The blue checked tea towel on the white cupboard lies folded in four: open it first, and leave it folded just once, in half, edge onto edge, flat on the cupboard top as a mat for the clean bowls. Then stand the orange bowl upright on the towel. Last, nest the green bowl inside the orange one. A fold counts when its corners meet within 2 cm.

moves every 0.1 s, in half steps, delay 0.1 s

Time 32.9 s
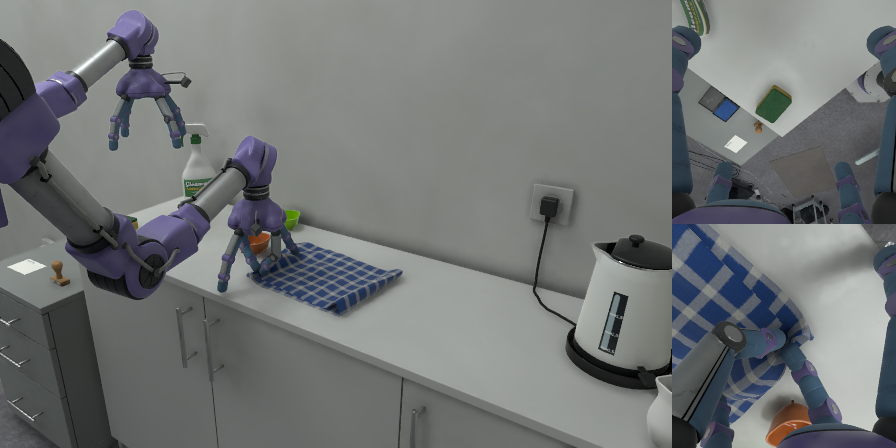C521 R455641543500600500421500562001t500488677i618500676m499509675r374500673 L374577615500600500582500443195t500610679i610500679m500390679r390500679

R498504493t500485501i522500487m501517502r481500485
R499504491t500482503i521500486m501522504r483500487
R500502492500498500500t500481504i515500489m500525506
R500500494t500491502i510500492m500512503
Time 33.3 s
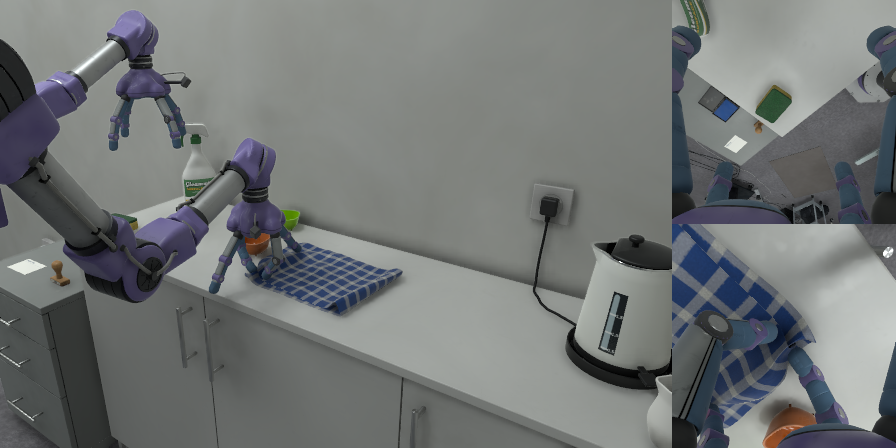C521 R455641541500600500421500561035t500473678i641500662m500527678r360500663 L374577615500600500582500443195t500610679i610500679m500390679r390500679

R500500494t500494502m500503501r495500496
R500502494500498500500r495500496
R500502492m500498500
R499502491t500498501
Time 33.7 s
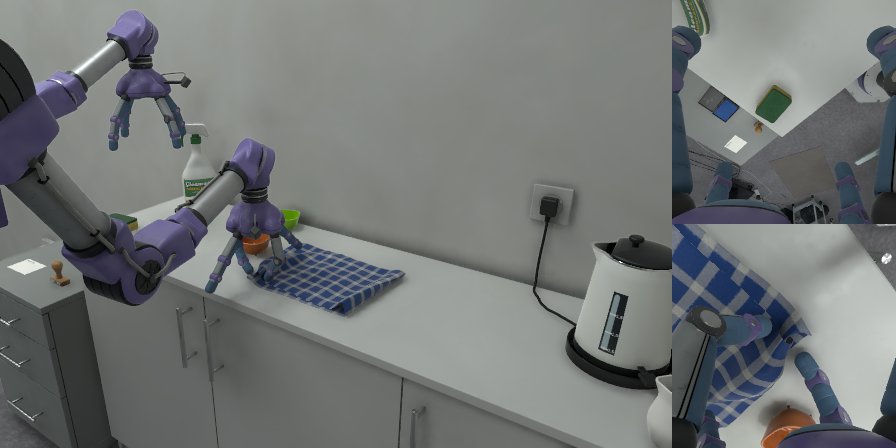C521 R455641540500600500420500560041t500469679i646500658m500530679r355500659 L374577615500600500582500443195t500610679i610500679m500390679r390500679

R498502493500498500500
R497502495t500499501
R500502494499498502500
R500502494
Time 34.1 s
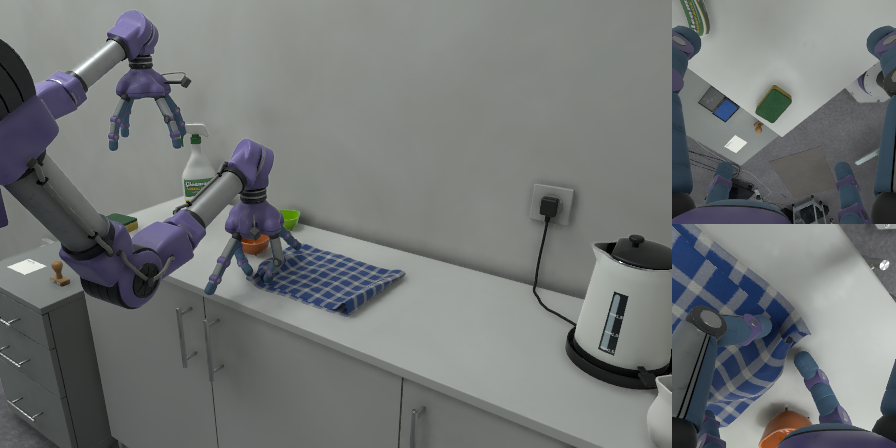C521 R455641539500600500419500559041t500469679i646500658m500530679r356500659 L374577615500600500582500443195t500610679i610500679m500390679r390500679

Rt500499501
R499502497t500499501
hold
hold
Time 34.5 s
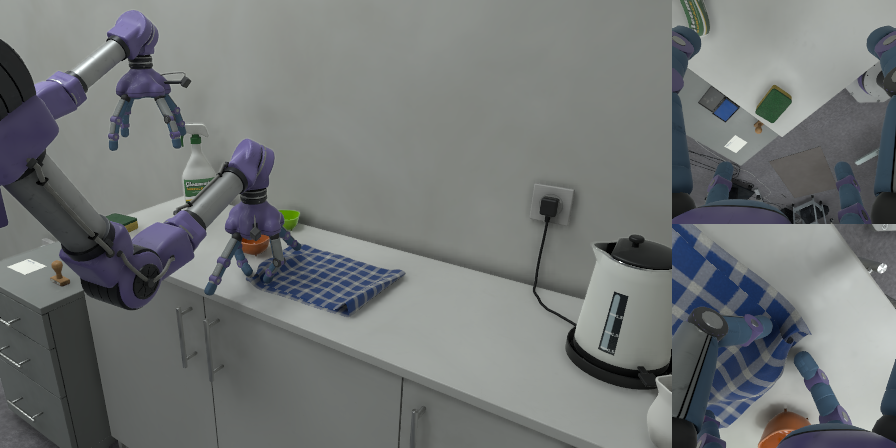C521 R455641538500600500419500558040t500470679i646500658m500530679r356500659 L374577615500600500582500443195t500610679i610500679m500390679r390500679

Rt500499501
R500496500
R500480500t500499500
R499464502500504500500
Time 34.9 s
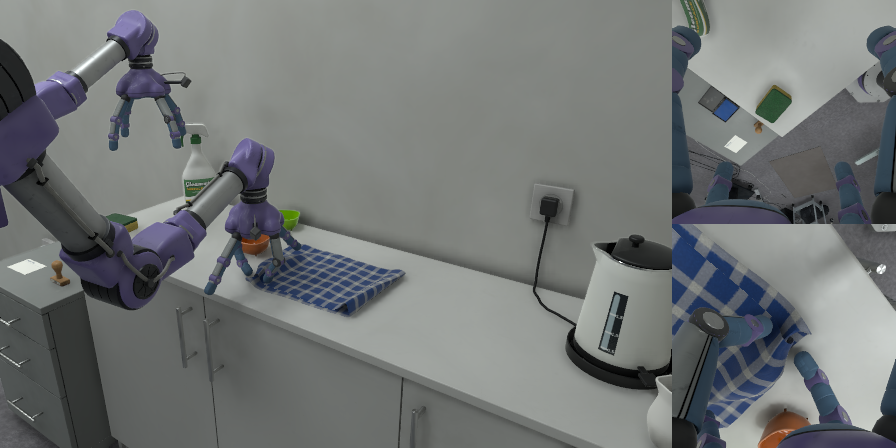C521 R455638538500600500419500559041t500469680i646500658m500530679r356500659 L374577615500600500582500443195t500610679i610500679m500390679r390500679

R499458504500514500500t500501499
R498466506500524500500
R500480508500532500500
R499490510500536500500
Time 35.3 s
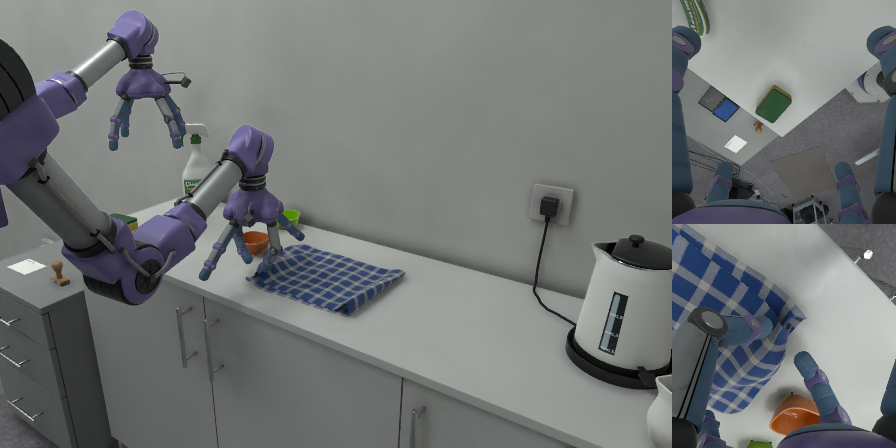C521 R455632539500600500431500573040t500470679i646500658m500530679r356500659 L374577615500600500582500443195t500610679i610500679m500390679r390500679

R499496510500536500500
R499496510500536500500
R500498508499536502500
R500498508499536502500
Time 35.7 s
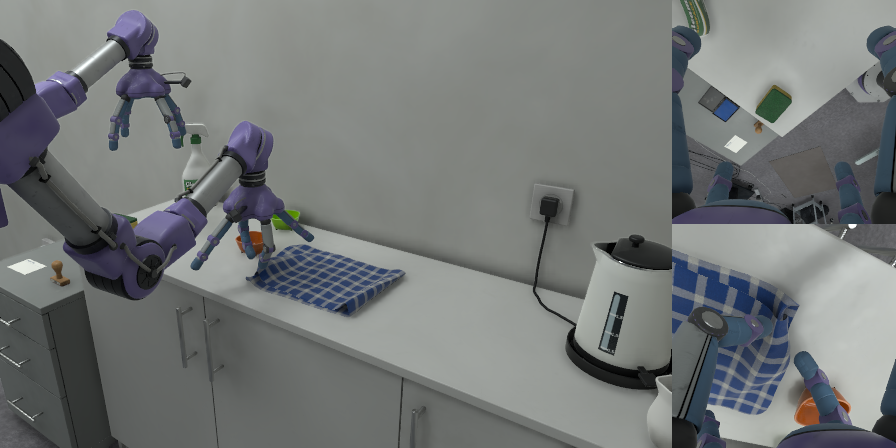C521 R454632541500600500453500588040t500470679i646500658m500530679r356500659 L374577615500600500582500443195t500610679i610500679m500390679r390500679

R500498508500536500500
R499498510500536500500
R499500510500536500500
R499498510500536500500
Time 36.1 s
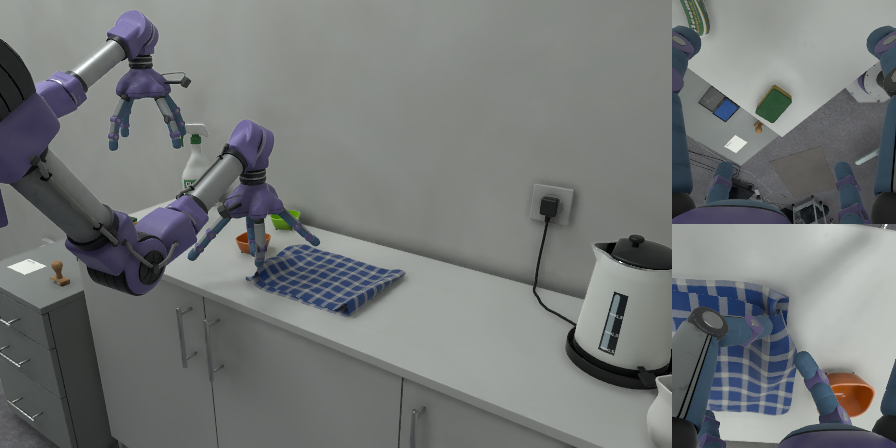C521 R454632543500600500475500597040t500470679i646500658m500530679r356500659 L374577615500600500582500443195t500610679i610500679m500390679r390500679

R498498508500536500500
R500496508500536500500
R500498508500536500500
R499498510500536500500
